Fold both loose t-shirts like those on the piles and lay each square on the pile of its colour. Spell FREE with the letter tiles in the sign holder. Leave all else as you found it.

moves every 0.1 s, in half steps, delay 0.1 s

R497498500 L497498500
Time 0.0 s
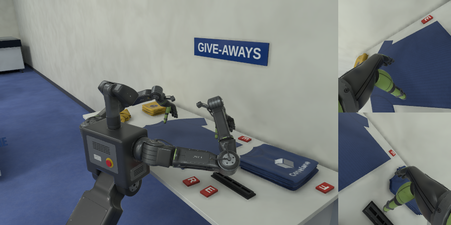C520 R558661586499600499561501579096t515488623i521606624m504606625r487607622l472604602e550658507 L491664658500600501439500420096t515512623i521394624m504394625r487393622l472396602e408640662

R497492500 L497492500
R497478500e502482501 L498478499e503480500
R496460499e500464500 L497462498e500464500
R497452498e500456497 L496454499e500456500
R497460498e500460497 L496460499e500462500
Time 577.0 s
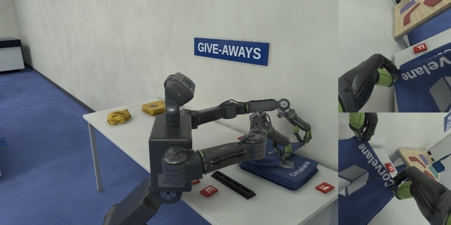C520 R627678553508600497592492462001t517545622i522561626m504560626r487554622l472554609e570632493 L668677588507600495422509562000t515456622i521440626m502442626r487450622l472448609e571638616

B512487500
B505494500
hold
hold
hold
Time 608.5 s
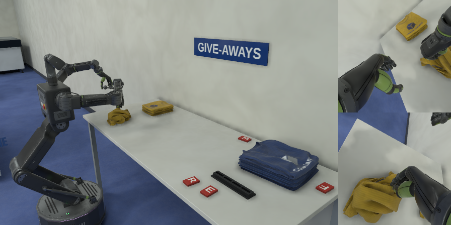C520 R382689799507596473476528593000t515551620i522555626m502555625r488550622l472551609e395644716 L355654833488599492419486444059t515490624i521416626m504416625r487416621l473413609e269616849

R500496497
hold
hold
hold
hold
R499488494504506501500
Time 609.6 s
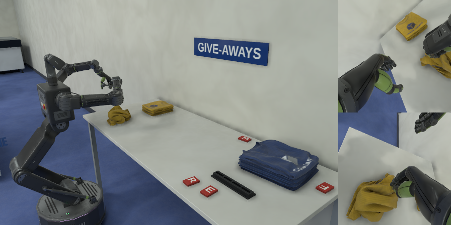C520 R381682798503598481487519597000t515551620i522555625m502555625r488550622l472551609e397643711 L355654833488599492419486444059t515490624i521416626m504416625r487416621l473413609e269616849

R497458488509514502500
R498458486509514502500e507480480
R499458487509514502500e507478478
R499460487509514502500
R502460487509512502500
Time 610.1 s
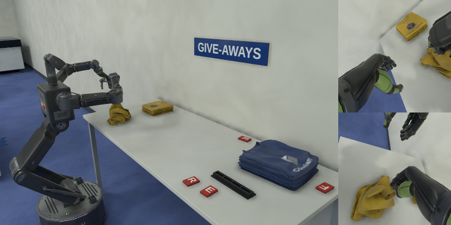C520 R381671795501599490500510599000t514551620i522555625m502556625r488550622l472551609e399638705 L355654833488599492419486444059t515490624i521416626m504416625r487416621l473413609e269616849

R505460486507510500500
R508462486506510499500
R511460485506510499500
R510460483506510499500
R511462481507510498500
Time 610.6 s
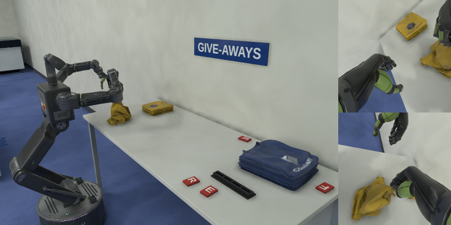C520 R383661793500600496510504599000t514551620i522555625m502556625r488550622l472551609e400634700 L355654833488599492419486444059t515490624i521416626m504416625r487416621l473413609e269616849

R514462481508510499500
R513460479507510500500
R514462478506510499500
R515462479506510499500
R517462480506510499500
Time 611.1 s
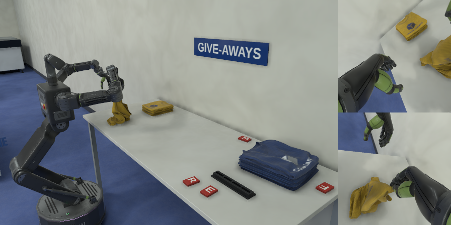C520 R387651788501600502519497598000t514551620i521555625m502556625r488550622l472551609e401631694 L355654833488599492419486444059t515490624i521416626m504416625r487416621l473413609e269616849

R514462481506510499500
R514462481507510498500i498477488
R514462481507510498500
R514464481506508499500
R514462481506508499500
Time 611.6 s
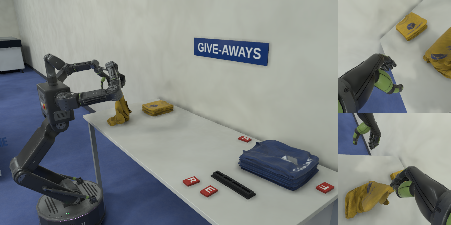C520 R391642784503600508528491596000t514552619i521553625m502556625r488550622l472551609e401628689 L355654833488599492419486444059t515490624i521416626m504416625r487416621l473413609e269616849

R514460481507508498500e497480483
R516460482505508496500
R517460480505510496500
R517460480506510499500
R517460480506508499500
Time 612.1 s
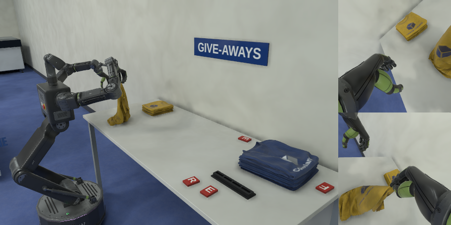C520 R396632779506599513536486592000t514552619i521553625m502556625r488550622l472551609e401623685 L355654833488599492419486444059t515490624i521416626m504416625r487416621l473413609e269616849

R517458480505508496500
R517460480505508496500
R516462482505508496500
R515466483507508498500
R513468485507510498500
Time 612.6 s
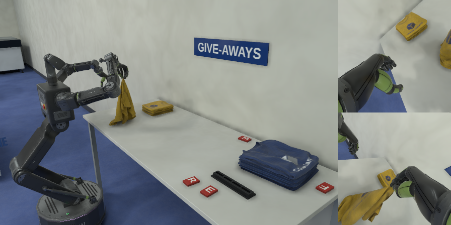C520 R401622775509598517542480589000t514552619i521553625m502556625r488550622l472551609e400620682 L355654833488599492419486444059t515490624i521416626m504416625r487416621l473413609e269616849

R512470487504510498500
R509474487504508498500
R508480489507508498500
R507484490505508496500
R502488494504506498500
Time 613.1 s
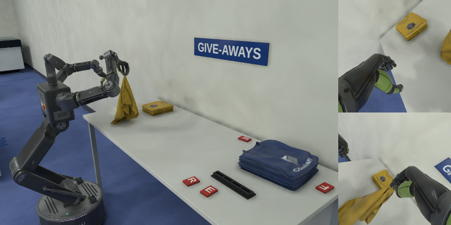C520 R405615772513597522549475584000t514552619i521553625m502556625r488550622l472551609e399618679 L355654833488599492419486444059t515490624i521416626m504416625r487416621l473413609e269616849

hold
R498498499500500500500
hold
hold
hold
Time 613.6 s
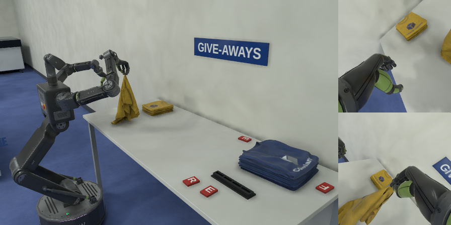C520 R405614772513597522550474583000t514552619i521553625m502556625r488550622l472551609e399617679 L355654833488599492419486444059t515490624i521416626m504416625r487416621l473413609e269616849

hold
hold
hold
hold
hold
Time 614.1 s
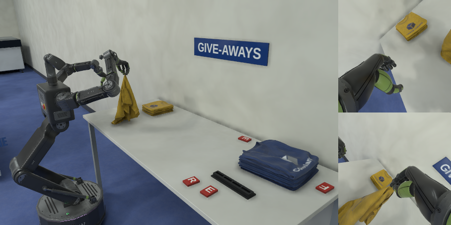C520 R405615772513597522550474583000t514552619i521553625m502556625r488550622l472551609e399617679 L355654833488599492419486444059t515490624i521416626m504416625r487416621l473413609e269616849

hold
hold
hold
hold
hold
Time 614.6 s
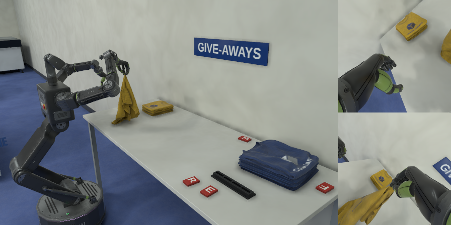C520 R405615772513597522550474583000t514552619i521553625m502556625r488550622l472551609e399617679 L355654833488599492419486444059t515490624i521416626m504416625r487416621l473413609e269616849

hold
R500502503500502500500 L499500484502506497500t500498500l500501500
R504506508500504500500 L499502472502512494500t500499500r500501500l500502500
R506510512500504500500 L498506462503514492500t500494500i500502500m500502500
R507514515500504500500 L499508457503514492500t500498500i500503500r500502500l500502500
R508516516500506500500 L501508451503516492500t500493500i500504500m500502500
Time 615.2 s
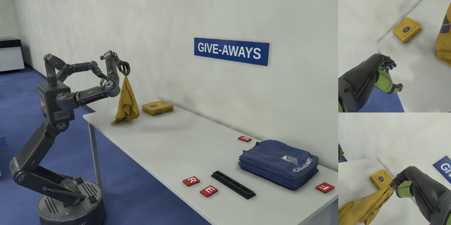C520 R406617774514597522552474581000t514552619i521553625m502556625r488550622l472551609e399618680 L355656827492600495414491450055t515487624i521417626m504417625r487417622l473415609e269617849

R510516517500506500500e500500510 L501508448502516494500t500501500i500502500m500502500r500502500l500502500
R509516519501504498500 L502508447504514495500t500501500
R509514519501504498500 L505508449505514494500t500501500i500501500r500502500l500501500
R510516520500506500500 L510508453503514492500m500501500
R513514519 L515508456502514494500l500501500e520496497
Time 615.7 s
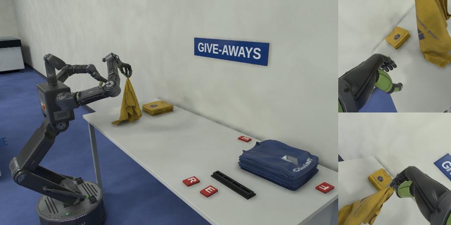C520 R409622779515597521556474579000t514552619i521553625m502556625r488550622l472551609e400619683 L357658814498600499407497463051t515486624i521420626m504419625r487419622l473418609e272617849

R512512521503504500500 L518510459501512496500m500501500r500501500
R513512519504504498500 L522510459501510496500t500499500i500501500
R515514521502504497500 L525510459501510496500m500501500
R517514525502504497500 L528508459501510496500r500501500l500501500
R517514527 L528508459501510496500m500501500
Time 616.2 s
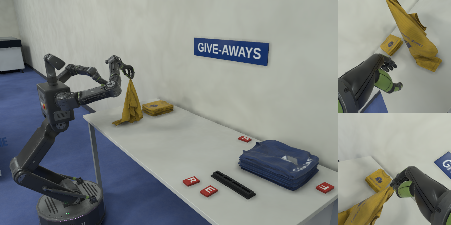C520 R414626786517596522558472576000t514552619i521553625m502556625r488550622l472551609e400620687 L363661803502600501404502473049t515485624i521421626m504421625r487420622l473419609e280617847

R520514527504504498500 L530510460500510497500t500499500i500501500
R520512527 L531510458500510497500m500501500
R520512527502504497500 L531510458501510496500i500501500r500501500e539498484
R518510526502504497500 L527510460501510496500m500501500
R515510523504504498500 L524508463501510496500t500499500i500501500l500501500
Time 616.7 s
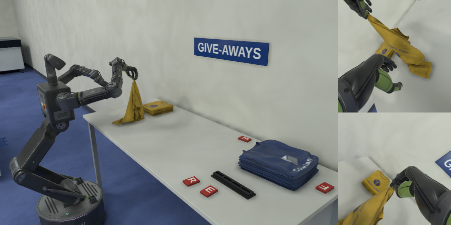C520 R420630794519595523560470574000t514552619i521553625m502556625r488550622l472551609e400623693 L372664792505600501402505482047t515484624i521422626m504422625r487421622l473419609e291617843

R515510521504504498500 L522506467501510496500
R513510519502502497500 L520506473501510496500t500499500i500501500m500501500r500501500
R511506515502502497500 L517504477501510496500
R506502512504504498500 L510504483500508497500
R502500507 L504500488500506497500
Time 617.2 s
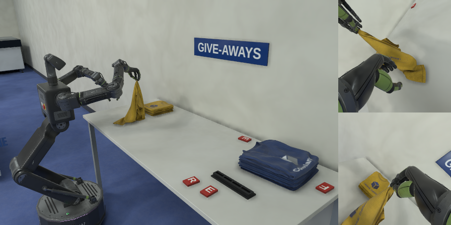C520 R424633799522594525561467571000t514552619i521553625m502556626r488550622l472551609e400625698 L378667785508600501401508491045t515483624i521423626m504423625r487422622l473420609e298619840

R499498502501500498500 L501498496
hold
L497498500
hold
hold
hold
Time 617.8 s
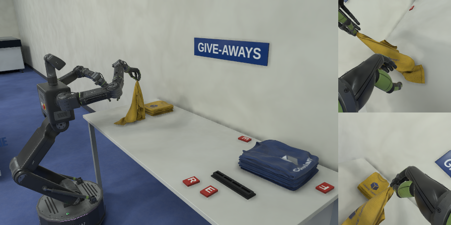C520 R424633800523594526562466571000t514552619i521553625m502556626r488550622l472551609e400625698 L379667784509600501401509493045t515483624i521423626m504423625r487423622l473420609e299619840

R496498499 L497498500
hold
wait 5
L507514488499488502500r500501500l500501500
L515532476499476502500i500501500l500502500
L523546465499470504500t500495499i500504499m500502499r500501500
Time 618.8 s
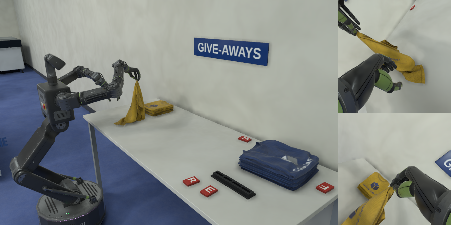C520 R424633800523594526562466571000t514552619i521553625m502556626r488550622l472551609e400625698 L379668784508600501401508490045t515483624i521423626m504423625r487423622l473420609e300620839

L527552463499470504500t500499500i500501500m500501500r500501500e566510451
L527556460500472503500t500495500i500503500m500502500r500501500
L526556462500472503500t500501500i501500500m500499500r500501500l500501500
L523554465499470504500t500501500i501500500m500501500r500501500
L520550473499472502500t500501500i500499500m500501500r500501500l500501500
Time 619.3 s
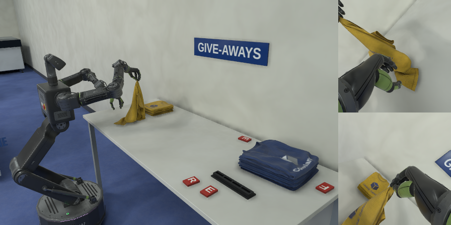C520 R424633800523594526562466571000t514552619i521553625m502556626r488550622l472551609e400625698 L387683774505600502407505463039t515479624i521427625m504425625r487424622l473422609e317624826

L517546480499476502500i499500500r500501500l500501500
L515542486499480502500r500501500l500501500
L515540489499482502500t500495500i500503500m500501500r500501500l500501500
L514540491499484502500t500500501i501500500m500499500r500501500l500501500
L513536492499484502500t500495500i500503500m500502500
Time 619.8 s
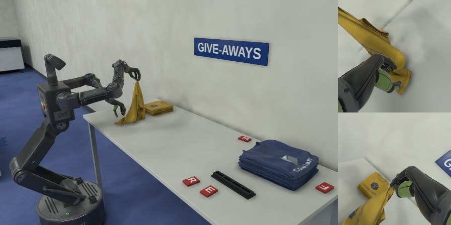C520 R424633799523594526562466571000t514552619i521553625m502556626r488550622l472551609e400625698 L392695769502600501417502444038t515479624i521427625m504426625r487426622l473424609e327632816

Re500500500 L512532494499482502500t500499500i500501500m500500501r500501500l500501500e514546478
L508530496499482502500t500500499m500502500e509560482
L504530498499484502500t500502500i500499500e506556485
Re499500502 L502526501500490500500e502542491
L497526500e498538496
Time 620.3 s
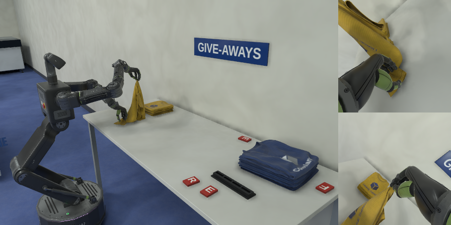C520 R424633799523594526562465571000t514552619i521553625m502556626r488550622l472551609e400624698 L396705767500600500427500432035t515478624i521428625m504427625r487427622l473425609e330644810

L499516502500500497500e496528499
L497520500e496530499
L497514500e497526498
L497512500e497522498
hold
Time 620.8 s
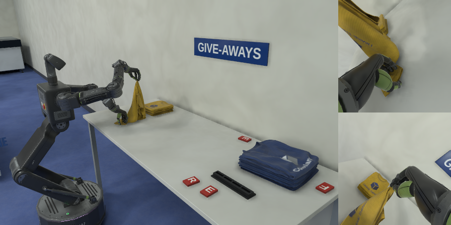C520 R424633799523594526562466571000t514552619i521553625m502556626r488550622l472551609e400624698 L396711767500600500428500430036t515479625i521428625m504428625r487427622l473425609e330653809

L496504499
Lm500499501
R499498502
hold
hold
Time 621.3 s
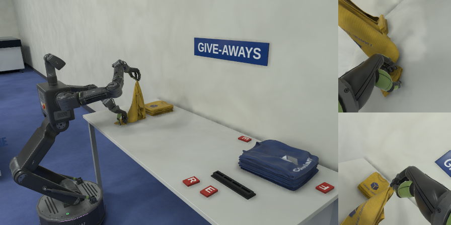C520 R424633799523594526562466571000t514552619i521553625m502556626r488550622l472551609e400624698 L396711767501600500428501430036t515479625i521428625m504428625r487427622l473425609e329654809

Lm500498501
hold
Li500499501
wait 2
Li500498500
Lt500496499i500503499m500500501r500507500l500507500
Lt500491499i500506499m500502500e498514499
L496504499t500495500i500503500m500501500
Lt501483496i500509498m500505499r500502500l500502500e496520499
Lt503471489i499516496m500510498r500502500l500502500
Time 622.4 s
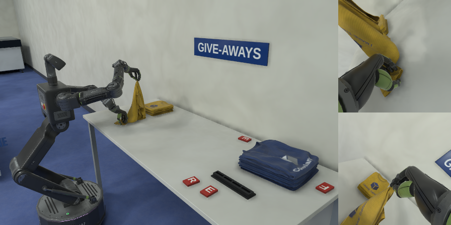C520 R424634800522594526562466571000t514552619i521553625m502556626r488550622l472551609e399625698 L396711768501600501428501430027t515472624i521432625m504429625r487433622l472431609e329655809

L494502498t503476491r500503500l500503500
Lt501493498i500506499r500504500l500504500
Lt500502502i500503500m500501501r500505500l500505500
Lt499505503i500502500r500505500l500505500
L496500499t499506503
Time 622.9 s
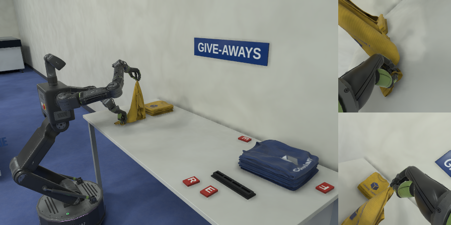C520 R424633800523594526562466571000t514552619i521553625m502556626r488550622l472551609e399624698 L395712767500600500428500431000t517454619i520441624m504439623r487438622l472436609e329657809

Lt500506502m500500501r500503500l500503500
Lt500499500i500502500m500501501
L496500499m500502500
Lt501488495i500506498m500504499r500501500
L495502496t502482491i500511496m500506498r500502500l500501500
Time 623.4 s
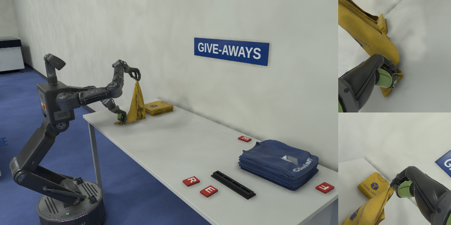C520 R424633800523594526562466571000t514552619i521553625m502556626r488550622l472551609e399624698 L395712767500600500428500431001t516458621i520443624m504440624r487443622l472441609e329657809

Lt503479489i500513495m500506498
Lt505473485i499517493m501507498l500501500
L496500499t505473484i498519492m501506498r500501500l500502500
Lt506472483i498521491m501508497r500502500
Lt506473482i496521490m500509496r500503500l500503500
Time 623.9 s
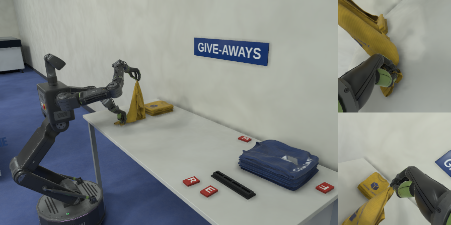C520 R424633800523594526562466571000t514552619i521553625m502556626r488550622l472551609e399624698 L395712767500600500428500430000t515450619i523445624m504445623r487445622l472443609e329657809

Lt505473483i493519491m500510496r500503500l500503500
Li495521490
Li497522489r500502500
Lt507473482i497524488m501511495l501502500
hold
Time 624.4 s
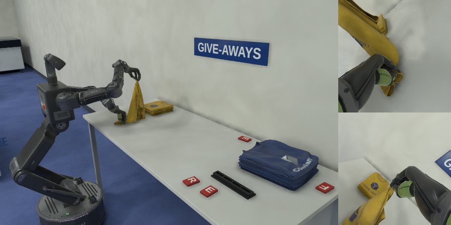C520 R424633799523594526562466571000t514552619i521553625m502556626r488550622l472551609e399624698 L395711766500600500428500431000t514448619i522445625m504445624r487448622l472446609e329657809

Lr500501500
hold
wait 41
R497496490499502502500 L492490504
R499494482 L487478511501502498500
R498490476499502502500 L485466517502502497500
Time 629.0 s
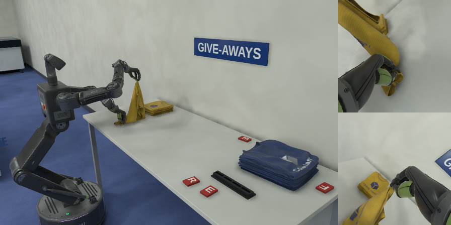C520 R424633798522594525563466570000t514552619i521553625m502556626r488550622l472551609e400624698 L394710767500600500428500431000t514448619i523445625m504446624r487450622l473448609e329657809

R497488473497504500500 L485458521502502497500
R498488469 L482454521
R499490467499502502500 L481452523503502500500
R499492464499502502500 L481452523503502500500
R499490464497504500500 L481450523502502497500
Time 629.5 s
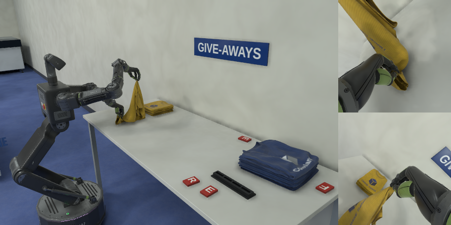C520 R425631790522595524565468569000t514552619i521553625m502556626r488550622l472551609e400624692 L390699773502600502427503432000t514448619i523445625m504445624r487450622l473448609e326652816

R500490463 L481450523
R498490462499502502500 L482452521501502498500
R498490462499504502500 L483452520502502497500e489472519
R498490462499504502500 L483454520504502498500e486468522
R497490463499504502500 L483454520504502498500e488472516
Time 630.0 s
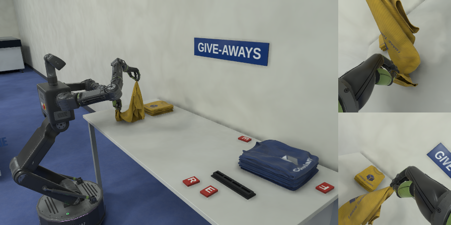C520 R425629780522595522567469568000t514552619i521553625m502556626r488550622l472551609e401624684 L386686778505600504426506433000t514448619i523445625m504445624r487450622l473448609e322646823

R497492460497504500500 L481452519502502497500e486462519
R496492458497504500500 L483452517502502497500e484446518
R495494456498504503500e495498466 L481454519e484456518
R495486456499504502500 L481448516502502497500
R496490455499504502500 L481452519502502497500
